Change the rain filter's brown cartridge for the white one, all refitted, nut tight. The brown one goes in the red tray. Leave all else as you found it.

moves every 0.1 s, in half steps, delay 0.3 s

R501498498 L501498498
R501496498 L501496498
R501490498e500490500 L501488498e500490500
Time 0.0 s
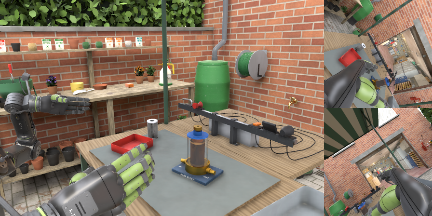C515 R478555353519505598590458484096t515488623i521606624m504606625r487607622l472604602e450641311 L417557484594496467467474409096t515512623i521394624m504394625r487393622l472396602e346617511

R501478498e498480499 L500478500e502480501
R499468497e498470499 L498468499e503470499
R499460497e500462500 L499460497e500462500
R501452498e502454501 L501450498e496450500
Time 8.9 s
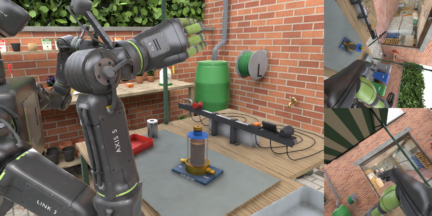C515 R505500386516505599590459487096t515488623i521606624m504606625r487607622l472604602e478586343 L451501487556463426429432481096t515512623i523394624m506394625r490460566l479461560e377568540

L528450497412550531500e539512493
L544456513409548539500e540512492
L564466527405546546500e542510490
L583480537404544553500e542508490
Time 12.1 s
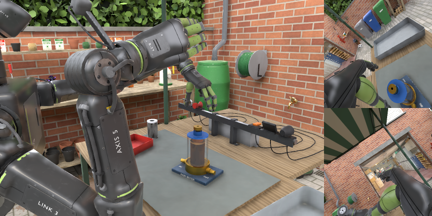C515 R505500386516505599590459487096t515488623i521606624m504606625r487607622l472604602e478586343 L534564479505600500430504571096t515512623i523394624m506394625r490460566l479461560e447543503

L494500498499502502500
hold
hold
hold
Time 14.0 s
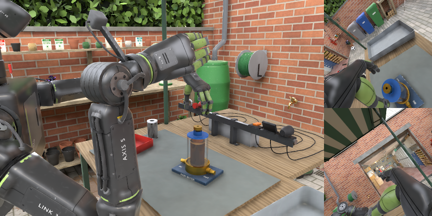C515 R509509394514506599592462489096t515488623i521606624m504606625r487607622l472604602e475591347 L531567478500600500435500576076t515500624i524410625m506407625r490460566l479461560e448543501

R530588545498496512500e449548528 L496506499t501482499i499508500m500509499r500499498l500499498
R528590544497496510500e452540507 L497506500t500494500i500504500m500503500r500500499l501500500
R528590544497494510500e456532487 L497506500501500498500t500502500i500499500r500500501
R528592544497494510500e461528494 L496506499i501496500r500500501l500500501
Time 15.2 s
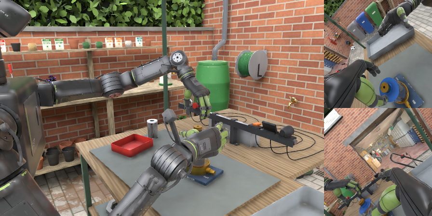C515 R529569426500514599599486502096t515488623i521606624m504606625r487607622l472604602e450615352 L531571479500600500435500576061t515491624i524415625m506416625r490460566l478461560e447546503

R510574570497496510500e517490514 L496502499
R504564571497496510500e523488516 L497502500
R499552567498496509500e525486513 L497502500
R496534549498498506500e520488514
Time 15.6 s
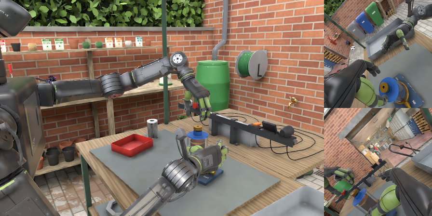C515 R533588440496516599600494505096t515488623i521606624m504606625r487607622l472604602e450615353 L531572478500600500435500576061t515491624i524415625m506416625r490460566l478461560e447547503

R497518529e514490509
R497506513499500502500e510492503 L497498497
hold
hold
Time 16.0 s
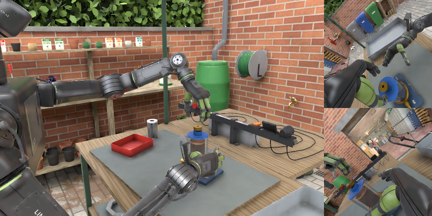C515 R533598453492517598600499508096t515488623i521606624m504606625r487607622l472604602e455612356 L531573479500600500435500576061t515491624i524415625m506416625r490460566l478461560e447547504

hold
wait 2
R496494499 L497498497
L498498496
R496496499
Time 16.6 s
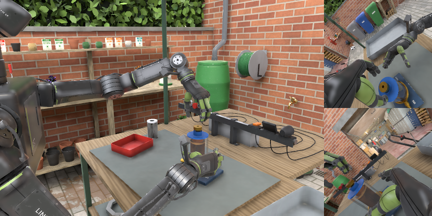C515 R533599454492518598600500508096t515488623i521606624m504606625r487607622l472604602e456612356 L531573479500600500435500576061t515491624i524415625m506416625r490460566l478461560e447547503

L497496497
hold
L496498499t500495500i500505500m500505500
R501498514e513492506 L500504500
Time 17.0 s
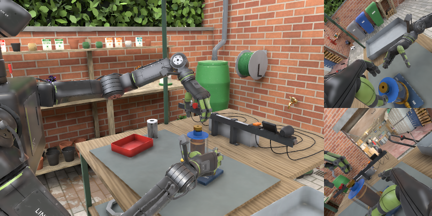C515 R533599454492518598600500508096t515488623i521606624m504606625r487607622l472604602e456612356 L532573478500600500435500576061t515491624i524415625m506416625r490460566l478461560e447547503

R503500531e523484513 L503510500t500495500i500505500m500505500
R506502549e523482532 L506516499t500496500i500505500m501505500
R507506560e518484551 L504520501t500496500i500505500m501505500
R504508561500500500500 L502524501t500496500i500505500m500505500
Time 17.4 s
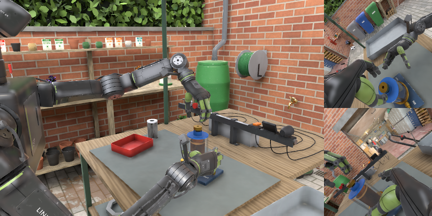C515 R533599456492518598600500508096t515488623i521606624m504606625r487607622l472604602e456611357 L532574478500600500435500576053t515487624i524419625m506420625r490460566l478461560e447548503

R498504556 L500526500t500496500i500505500m500505500
R496504551 L497522497t500496500i500505500m500505500
R495506547 L495518496t500496500i500505500m500505500
R495504540 L497512497t500496500i500505500m500505500
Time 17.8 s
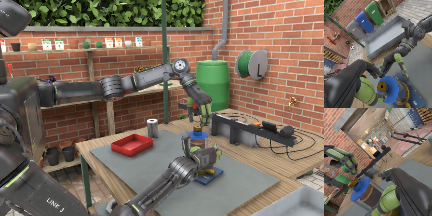C515 R535600469492517598600500508096t515488623i521606624m504606625r487607622l472604602e460608365 L533579479500600500435500576043t515483624i524425625m506426625r490460566l478461560e448549502

R495502532 L498508499t500495500i500505500m500505500
R496502517 L497504497t499495500i500505500m500505500
Lt499500500i500505500m500505500
L497498497i500505500m500500499
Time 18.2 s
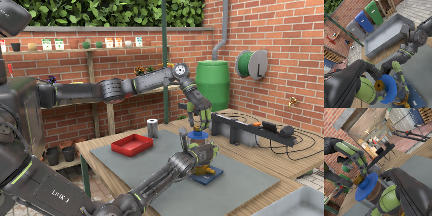C515 R534602479492517598600500508096t515488623i521606624m504606625r487607622l472604602e460606375 L533583479500600500435500576032t516479625i524431625m506432625r490460566l478461560e447552502

Li500505500m500500499
Li500505500
Li500505500
Lt500494499i500502499m500502499
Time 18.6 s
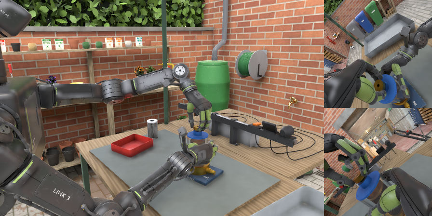C515 R534602481492518598600500508096t515488623i521606624m504606625r487607622l472604602e460605377 L533584479500600500435500576029t515479625i524437625m506433626r490460566l478461560e447553502

Lt501484497i499506498m500506498r500500498l501500498
Lt502474493i498510496m499511496r500500497
Lt502470491i497513495m499513495l501500497
Lt502472491m499513495r500500497
Rt500509501i500491501m500491500r500491500l500493504 Lt501475492r500500497l501500498
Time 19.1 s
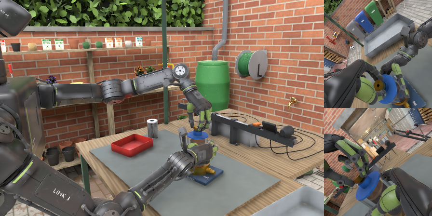C515 R534602481492518598600500508096t515488623i521606624m504606625r487607622l472604602e460605377 L533584479500600500435500576026t515478625i524440625m507434625r490460566l478461559e447553502

Rt500512501i500488501m500488500r500488500l500491505 Lt502472491i498514495m500514495l501500498
Rt500512501i500486501m500488500r500488500l501491504 Lt502469489i498516494m500516494r500500497l500500498
Rt500512500i500489500m500488500r500488500l501490504 Ll500500498
Rt500499500i500489500m500488500r500488500l500492503 Lt501471490i497514494m499515494r500499497l500500498
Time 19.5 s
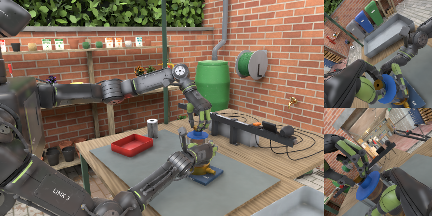C515 R534602481492518598600500508093t515493624i521600625m504602625r488602622l472601604e460605377 L533584479500600500435500576023t516475624i523440625m506434625r490460561l479461556e447553502

Rt500506501i500499500m500501500r500499500l500497501 Lt501470490l500499498
Rt500520501i500495501m500499500r500499500 L497498497500494500500t501469489i497515494r500499498l500499498
Rt501535499i500490501m500498500r500498500l500502499 L497498497500478500500
Rt501537497i499484500m500493499l501500500 L498498499501456498500r499499499l500499499e481510529
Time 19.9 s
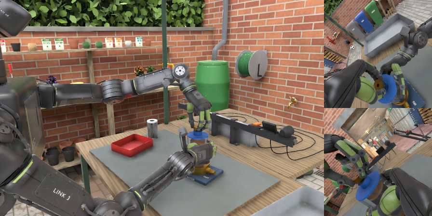C515 R535602481492518598600500508078t515497624i521590625m504591626r487591622l472590609e460605377 L533584479500600500435500576023t516476625i524441625m506435625r490460559l479460553e447553502

Ri499482500m500491499l500498501 L498500499501432498500t502474492i497510496m500513495r499499499l500499499
Rr500494500l500497501 L498500499501414498500t502477493i497509497m501512495e482530519
Rt501533497l500496501 L497500500501404498500t503474492i497511496m500515494r500499499l500499499
L497498500500404497500t505470489i498514494m500518492r500498499e503518490
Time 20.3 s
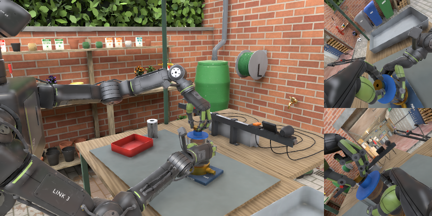C515 R534602481492518598600500508076t515502624i521592626m504593625r487594621l473592608e460606377 L533584478500600501419500558022t514475624i524442625m505434625r490459557l478459552e445554506

Rt501534497 L496498502500436497500
L494498501500474500500t506472490i497515494
Rl500499501 Lm499520492
hold
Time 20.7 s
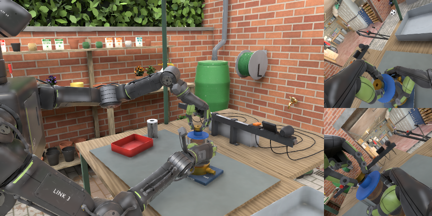C515 R534602481492518598600499508076t515501624i521591626m504592625r487593621l472591608e460605377 L534584478501600500400501495021t512473624i524442625m506432626r490457556l478458551e443559508

L496498499500500500500
Rl501496501
hold
Lt507472490
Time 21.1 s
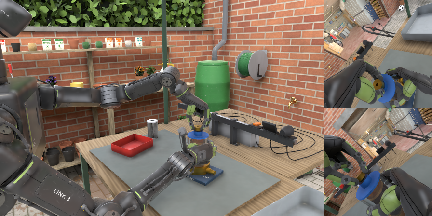C515 R534602481492518598600499508076t515501624i521591626m504592625r487593621l472591608e460606377 L534584478502600500401501490022t513473624i524441625m507432626r490457556l478458551e443559508

L497498497500500500500
Rr501494501l500498501
hold
hold
hold
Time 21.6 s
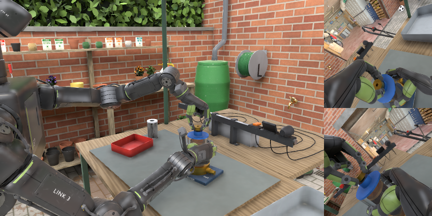C515 R534602481492518598600499508076t515501624i521592626m504592625r487593621l473591609e460606377 L534584478502600499401502490021t514473624i524442625m507432626r490457556l478458551e443559508

Rt500534497r500496500 L493498499500500503500t502485496i499507497m499510496
R497498497 L496498502502502504500t499500500i500501500m500501500
R497500497 L512500507t500502500i500498500m500498500
L531502507t500504500i499496500m500496500
L530502473t500505499i501485500m500491500r500501502l500501501
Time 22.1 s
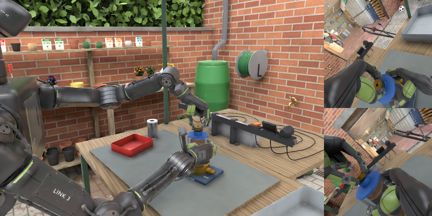C515 R534602481492518598600499508076t515501624i521592626m504592625r487593622l472591609e460606377 L534584478502600499401502490022t515473624i524441625m507432626r490457556l478458551e443559508

L514502439t498499499i500487500m500495500r500504504l501503503
L474502450t499495499r500501505l500502504
L436500489502500501500i499497500m499501500r500501503l501502506
L442498535t500498500r500500506
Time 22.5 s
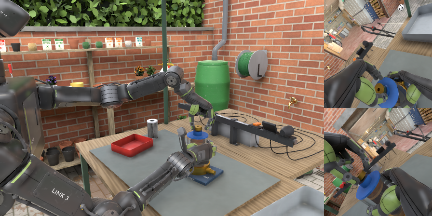C515 R534602481492518598600499508075t515502624i521592626m504593625r487594622l472591609e460605377 L538584477501600499400500490039t515486625i524436625m507428626r490457556l478458551e446558503

L471496564l501500504
L488498584r500501504e468496541
L495500594m498510498r500500502l500500502
L522500565m499510497
